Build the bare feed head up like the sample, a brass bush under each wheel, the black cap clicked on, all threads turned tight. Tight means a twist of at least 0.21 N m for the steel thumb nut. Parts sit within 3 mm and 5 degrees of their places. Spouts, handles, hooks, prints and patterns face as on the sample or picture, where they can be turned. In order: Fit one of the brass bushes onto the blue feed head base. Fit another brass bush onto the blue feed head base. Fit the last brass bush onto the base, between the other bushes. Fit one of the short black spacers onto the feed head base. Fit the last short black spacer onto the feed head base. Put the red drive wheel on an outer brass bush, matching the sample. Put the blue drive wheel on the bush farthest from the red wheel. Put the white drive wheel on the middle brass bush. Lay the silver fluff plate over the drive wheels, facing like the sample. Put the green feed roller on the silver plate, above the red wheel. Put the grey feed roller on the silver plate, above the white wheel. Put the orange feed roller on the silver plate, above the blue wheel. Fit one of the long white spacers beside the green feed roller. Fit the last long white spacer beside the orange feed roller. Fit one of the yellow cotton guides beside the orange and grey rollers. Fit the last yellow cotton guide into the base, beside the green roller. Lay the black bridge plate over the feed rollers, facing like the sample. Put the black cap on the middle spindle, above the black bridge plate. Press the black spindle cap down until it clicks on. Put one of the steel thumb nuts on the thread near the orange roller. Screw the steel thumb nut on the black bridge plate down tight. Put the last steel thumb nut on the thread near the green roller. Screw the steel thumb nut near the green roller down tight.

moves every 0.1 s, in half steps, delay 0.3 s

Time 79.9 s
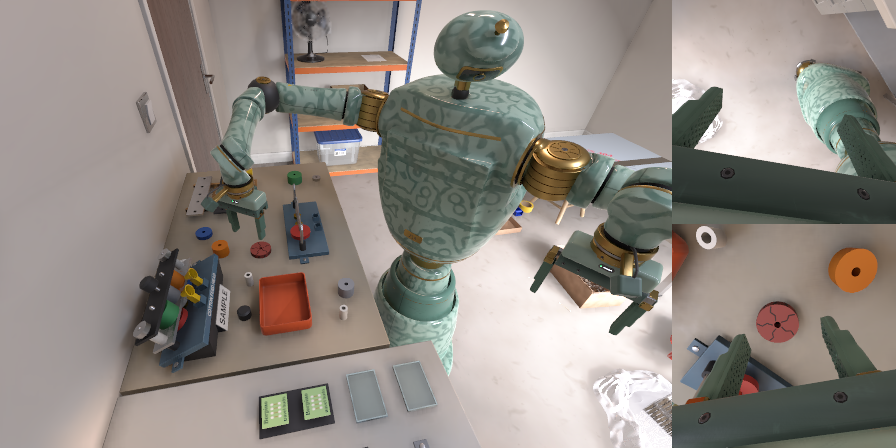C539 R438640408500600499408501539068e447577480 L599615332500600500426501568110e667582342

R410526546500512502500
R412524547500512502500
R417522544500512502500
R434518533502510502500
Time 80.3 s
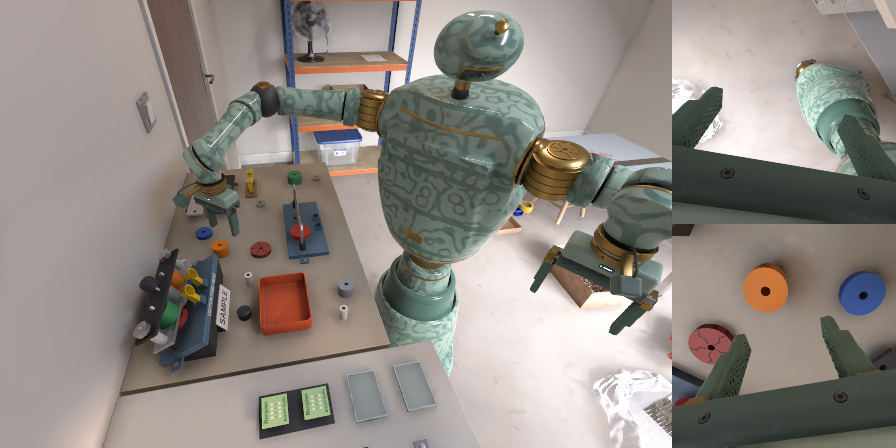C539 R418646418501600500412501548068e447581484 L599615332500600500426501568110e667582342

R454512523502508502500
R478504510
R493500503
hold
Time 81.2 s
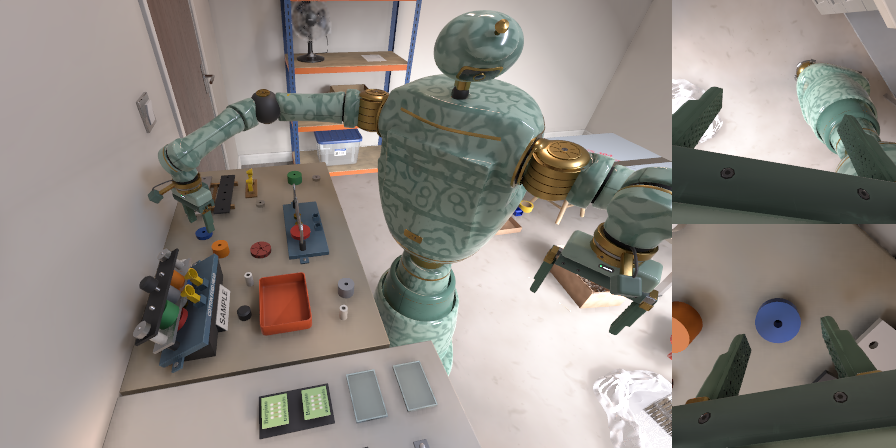C539 R402650426500600500417500555063e446585482 L599615332501600500426501568110e667582342

R502518498
R500510500
hold
hold
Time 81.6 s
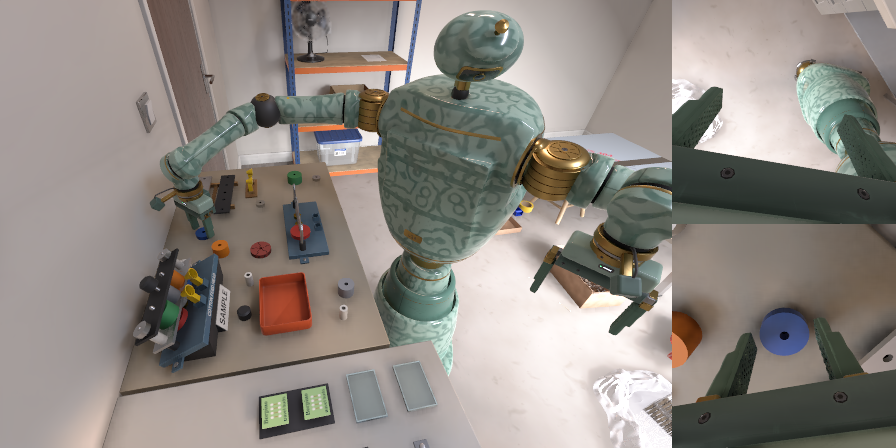C539 R403656424500600501417500555056e446588481 L599616332501600500426501568110e667582342

R500498502500500500483
hold
hold
R502500500
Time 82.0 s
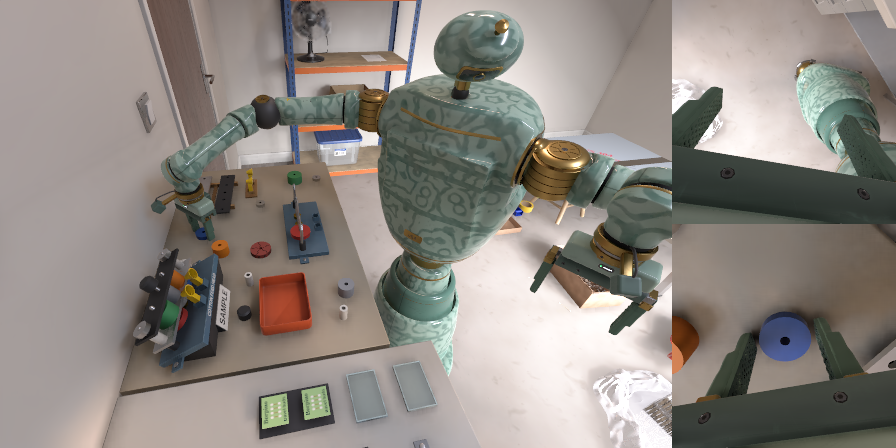C539 R403657424500600500417500555055e446588481 L599615332501600500426501568110e667582342

R504496501498500500493
R513480505500500500504e499480512
R527464508500500500500e500472527
R554454514
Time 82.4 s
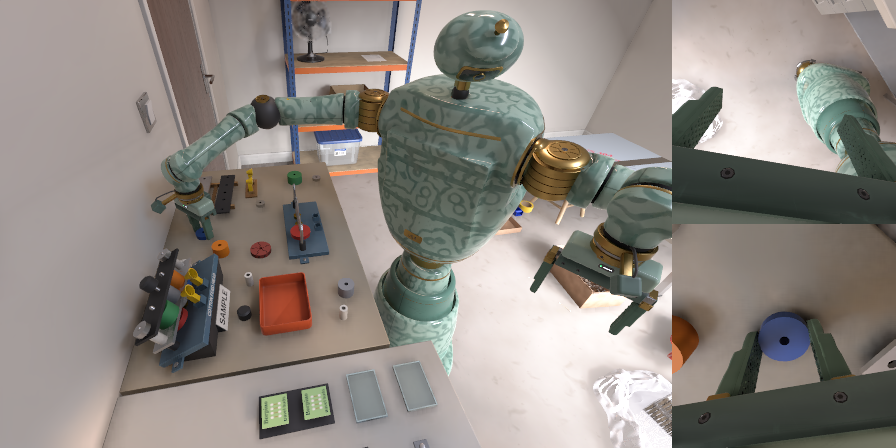C539 R403657424500600500417500555044e446588481 L599616332501600500426501568110e667582342

R579452521
R595454526
R598456527
R598458527
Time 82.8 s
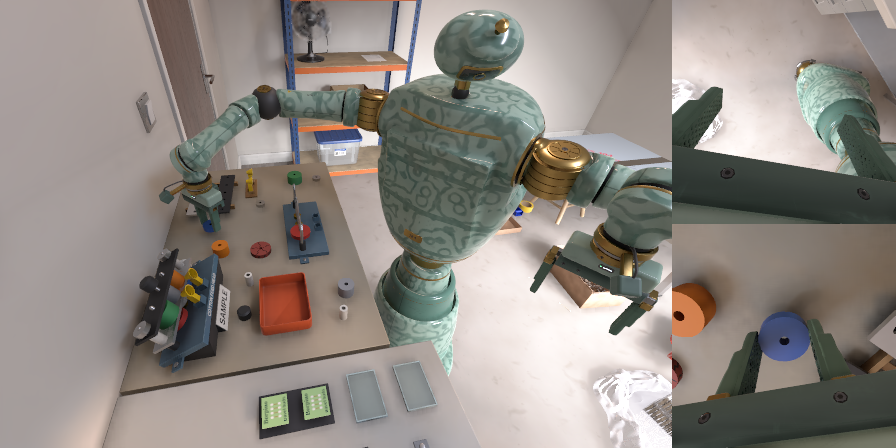C539 R414648427499600500417499555044e447582491 L599616332501600500426501568110e667582342

R598458527
R598458527
R598458527500500498500
R598458527
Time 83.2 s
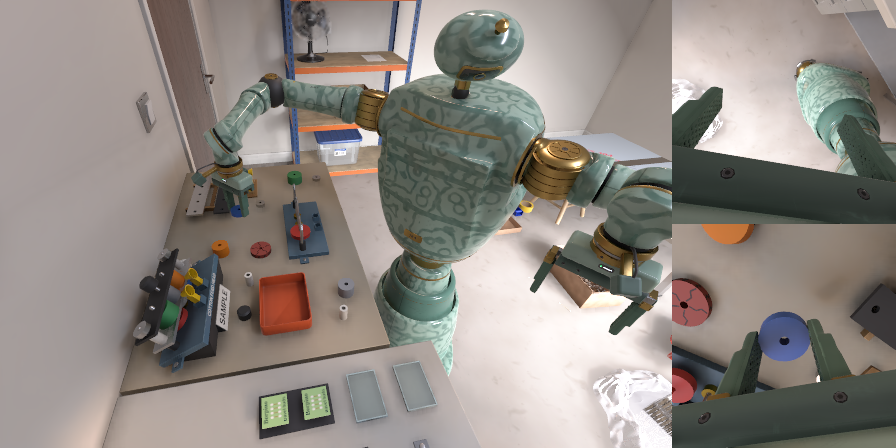C539 R434639433499600500417499555044e450579504 L599616332501600500426501568110e667582342

R597460527
R595466526
R589476525
R568498519
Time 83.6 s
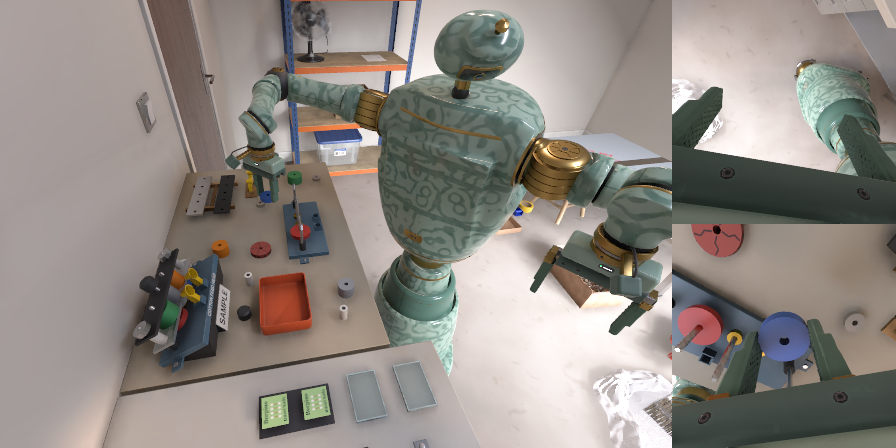C539 R455630439499600500417499555044e453577512 L599615332501600500426501568110e667582342

R542516513
R519518506
R506510501
R502504500
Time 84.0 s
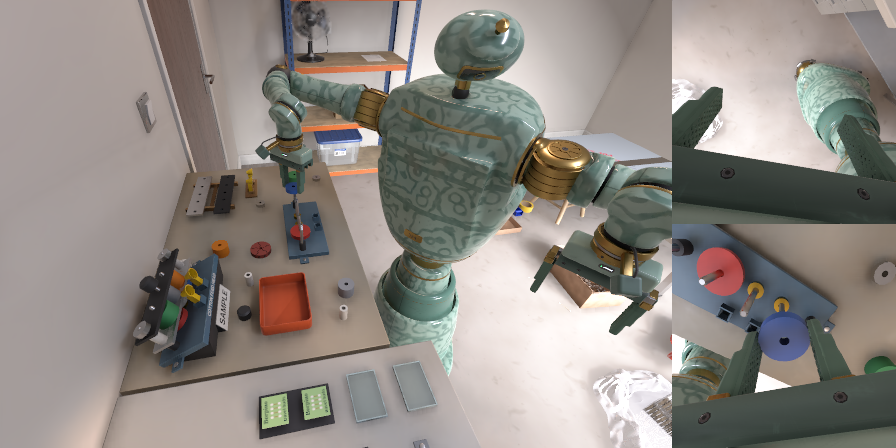C539 R469630443499600500416499555044e454576514 L599615332501600500426501568110e667582342

R500502500
hold
R500500500
hold
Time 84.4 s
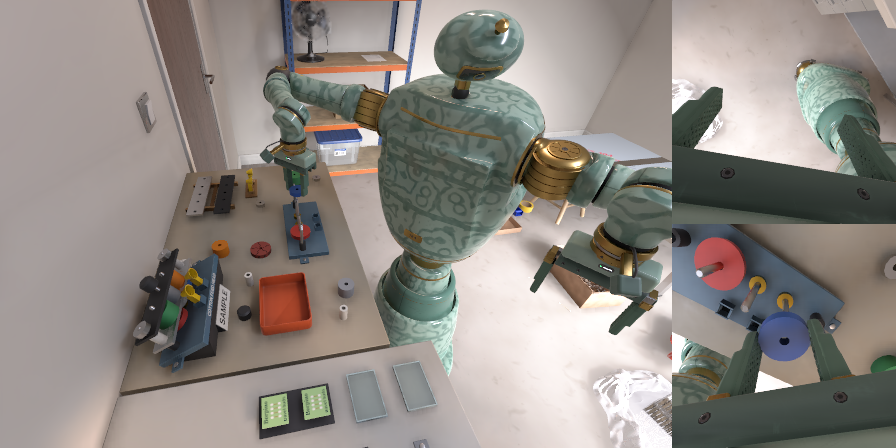C539 R470631443500600500417499555044e454577514 L599615332501600500426501568110e667582342

hold
R496508499
R492516498
R494518499
R498516500
